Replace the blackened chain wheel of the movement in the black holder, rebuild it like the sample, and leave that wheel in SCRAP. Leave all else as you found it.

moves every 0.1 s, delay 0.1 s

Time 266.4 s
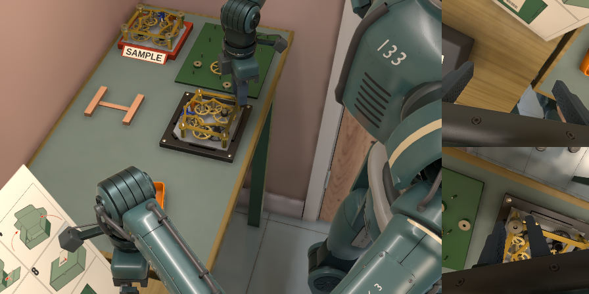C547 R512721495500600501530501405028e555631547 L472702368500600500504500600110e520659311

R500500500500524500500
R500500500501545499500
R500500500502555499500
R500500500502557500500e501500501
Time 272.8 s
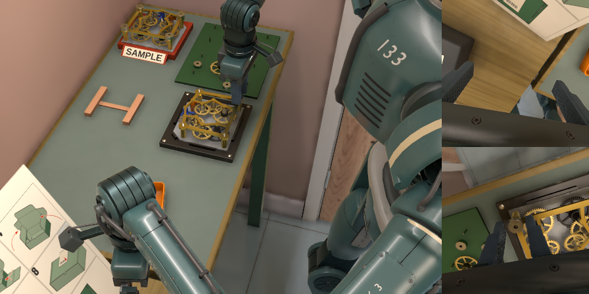C547 R512721496501600500445500417028e556632547 L472702368500600500504500600110e520659311

R500500500501558500500e500501499
R500500500501557500500
R500500500501557499500
R500500500501558499500
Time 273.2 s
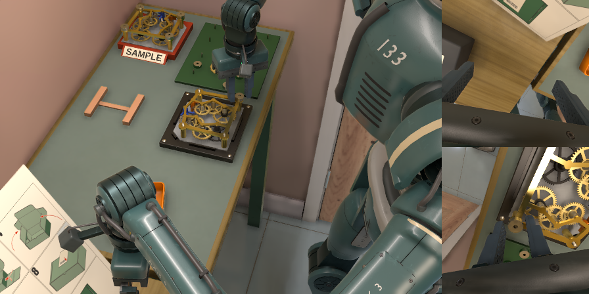C547 R512721496500600500401500487028e557633547 L472702368500600500504500600110e520659311

R500500500502558499500
R500500500502558500500e499499500
R500500500502557500500
R500500500501557500500
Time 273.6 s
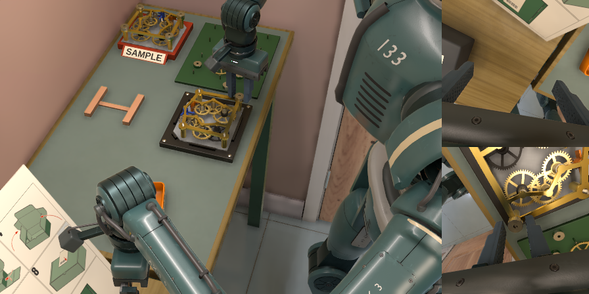C547 R512721496500600500419500558028e557633548 L472703368500600500504500600110e520659311

R500500500501558499500
R500500500501558499500
R500500500501558500500
R500500500502558500500
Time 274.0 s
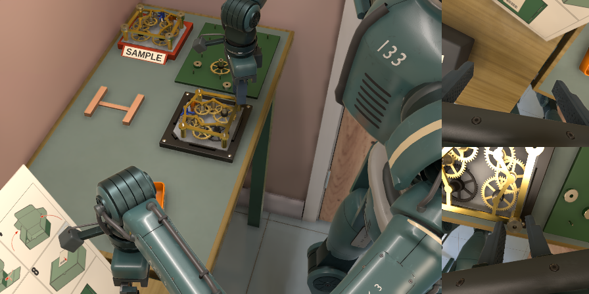C547 R512721496500600500501500600028e558634548 L472702368500600500504500600110e520659311

R500500500502557500500e499500500
R500500500501557500500
R500500500501554500471
R500500500501534499500
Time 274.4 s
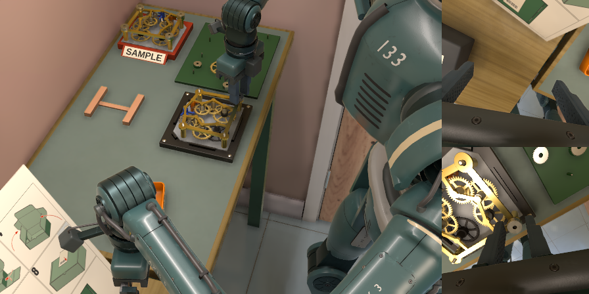C547 R512721495499600500576500565028e558635548 L472702368500600500504500600110e520659311

R500500500500512500500
R500500500500502500500
R500500500500496500500
R500500500499475500500
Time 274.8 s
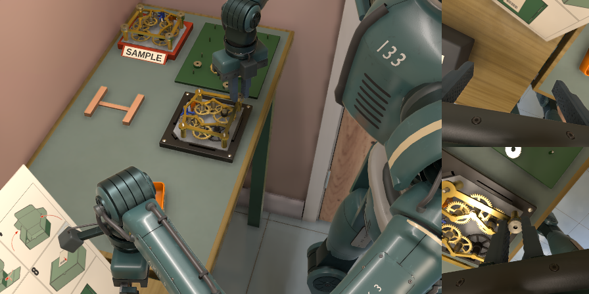C547 R512721495500600500587500549017e558635548 L472702368500600500504500600110e520659311

R500500500499453500500
R500500500498443500500e499497500
R500500500498441500500
R501500500498440501500
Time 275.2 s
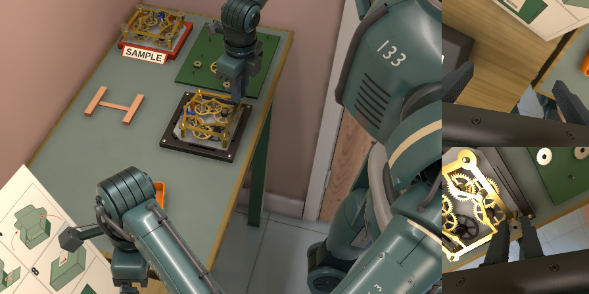C547 R512721495500600500538500593017e557635548 L472702368500600500504500600110e520659311

R501500500498440501500e500497500
R501500500498440500500
R501500500498440500500
R501500500498440500500
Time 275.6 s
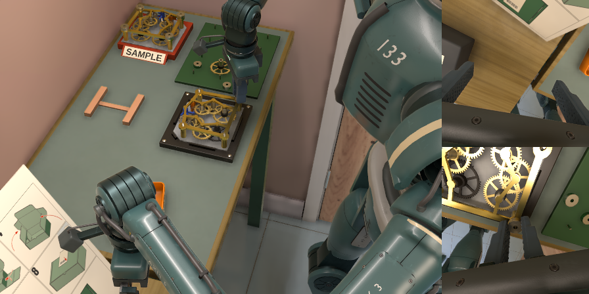C547 R512721495499600500462500592017e557634548 L472702368500600500504500600110e520659311

R501500501498440500500e498497499
R501500501499440500500
R501500501499440500500
R501500501499440500500
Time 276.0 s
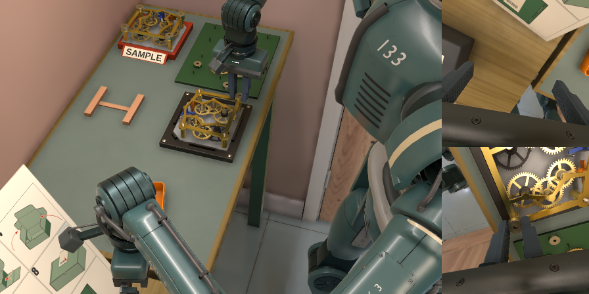C547 R512721495499600500404500529017e557633547 L472703368500600500504500600110e520659311

R501500501498440500500
R500500501498441500500e497496499
R500500501499441500500
R500500501499440500500
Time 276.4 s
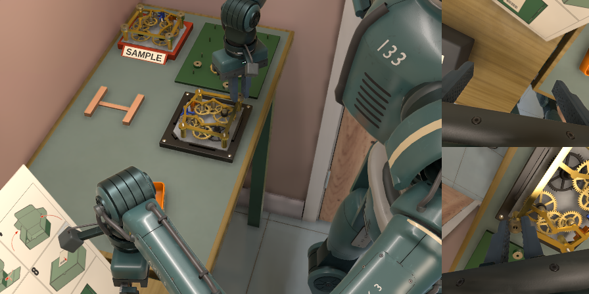C547 R512721495500600500424500435017e556632547 L472702368500600500504500600110e520658311

R500500501498440500500
R500500500498440501500e499497500
R500500500498440501500
R500500500498440501500
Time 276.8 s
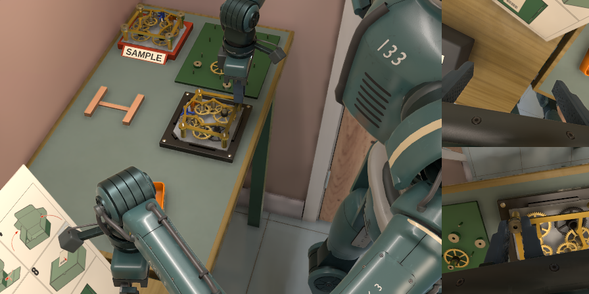C547 R512721495500600501502501400017e555631547 L472703368500600500504500600110e520659311

R500500500498444500500
R500500500498465500500
R500500500499487500500
hold
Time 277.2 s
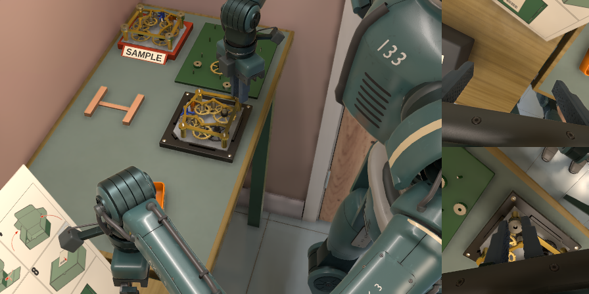C547 R512721495500600501562501421017e555631547 L472702368500600500504500600110e520659311

hold
R500500500499500500510
hold
hold
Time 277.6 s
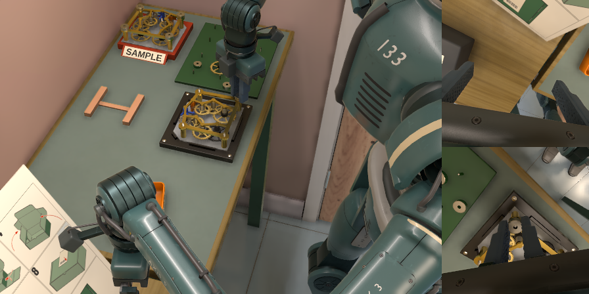C547 R512721495500600500563501422021e555631547 L472702368500600500504500600110e520659311

hold
R500500500501513499500e497497500
R500500500501536499500
R500500500501552500500
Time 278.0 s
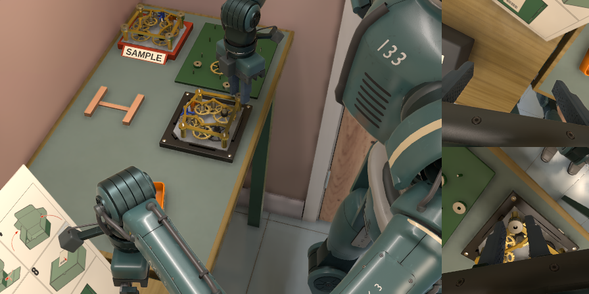C547 R512721496500600500551500414027e555630547 L472702368500600500504500600110e520659311

R501500500502557500500
R501500500502558499500
R500500500501558499500e500500500
R499500500501558500500
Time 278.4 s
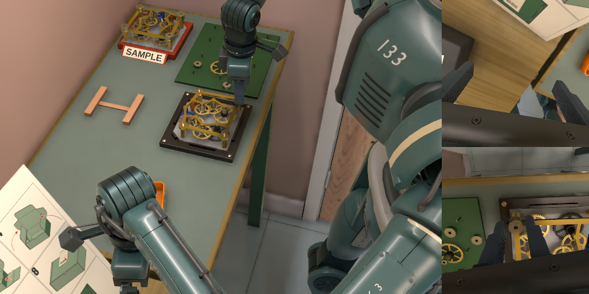C547 R513721495501600500469500405027e556632547 L472702368500600500504500600110e520659311

R499500500502557500500
R501500500502557499500
R500500500501558500500
R500500500501558500500
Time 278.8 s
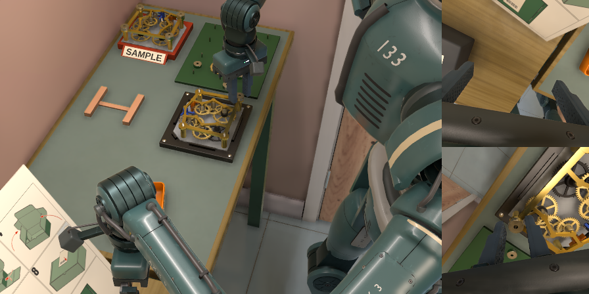C547 R512721495500600500408500460027e557633548 L472702368500600500504500600110e520659311

R500500500502558499500e499500500
R500500500502558499500
R499500500502558500500
R500500500501557500500
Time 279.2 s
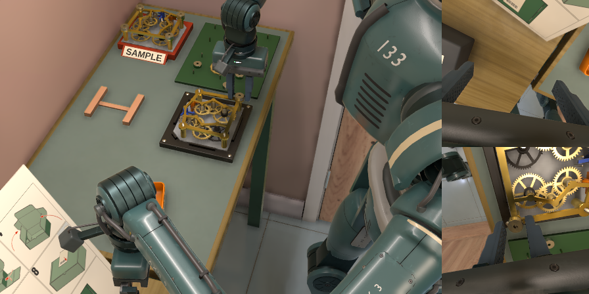C547 R512721495500600500410500544027e557633548 L472702368500600500504500600110e520659311

R500500500501557500500
R500500500501558499500e500500500
R500500500501558499500
R500500500502558500500
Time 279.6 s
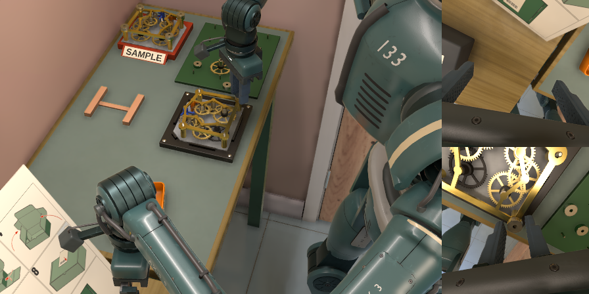C547 R512721496500600500474500597027e558634548 L472702368500600500504500600110e520658311

R500500500502558500500
R500500500501557500500
R500500500501557500500
R500500500501545500472e498499499
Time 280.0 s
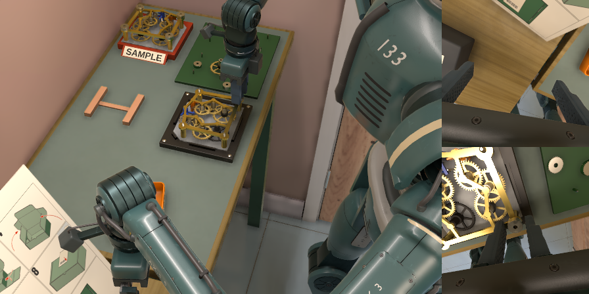C547 R512721495500600500556500583027e558635548 L472702368500600500504500600110e520659311

R500500500500523500500
R500500500500506500500
hold
hold
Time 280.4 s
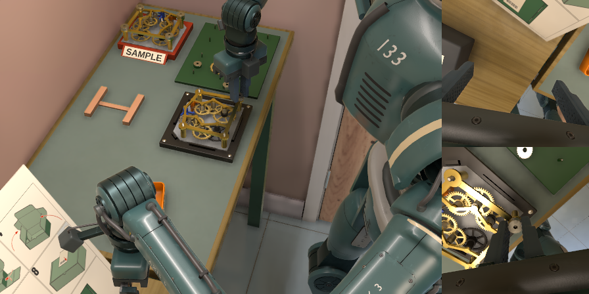C547 R512721495499600500578501562017e558634548 L472702368500600500504500600110e520659311

R500500500
R500500500500487500500
R500500500499464500500
R500500500499448500500
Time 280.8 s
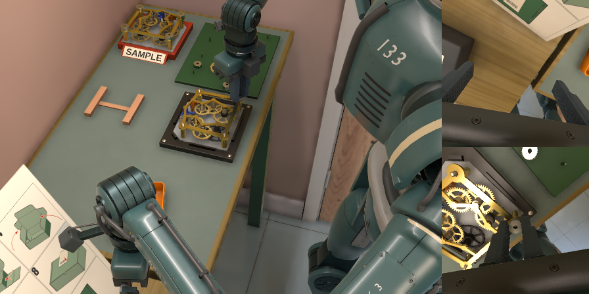C547 R512721495499600500561500579017e558635548 L472702368500600500504500600110e520659311

R500500500499443500500
R500500500498443500500
R501500500498443500500e500496501
R501500500498442500500
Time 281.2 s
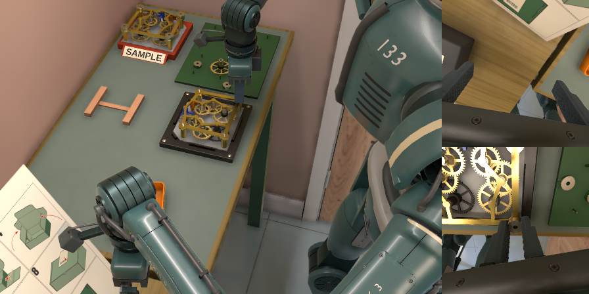C547 R512721495500600500482500598017e557634548 L472703368500600500504500600110e520659311

R501500500498442500500
R501500500498442500500
R501500500498442500500e500496501
R501500501498442500500
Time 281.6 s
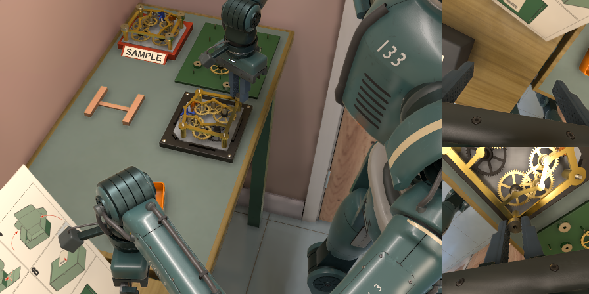C547 R512721495499600500413499550017e557633548 L472702368500600500504500600110e520659311

R501500501498442500500
R500500501499443500500
R500500501499442500500e497498499
R500500501499442500500
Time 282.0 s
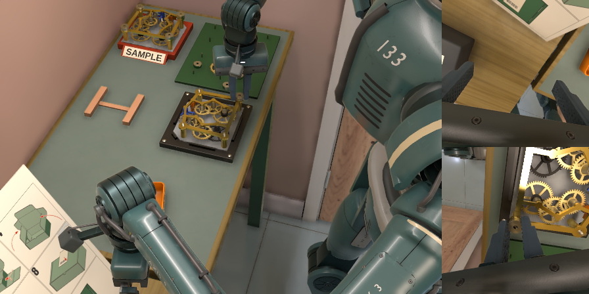C547 R512721495500600500406500467017e556633547 L472702368500600500504500600110e520659311

R500500501499442500500
R500500501498442500500e498496500
R500500501498442500500
R500500500498443501500
